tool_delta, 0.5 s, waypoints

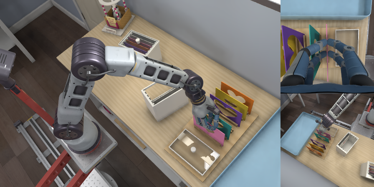R 89 1038 479, 28 91 -29, -71 0 -70, 0, tips 18 -6 147, 18 7 148, -18 7 147, -18 -8 147. Base. Camera 1195, -17 83 54, 98 21 0

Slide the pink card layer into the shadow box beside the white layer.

R498500415502500494500t500504498i500493497m500495497r500505497
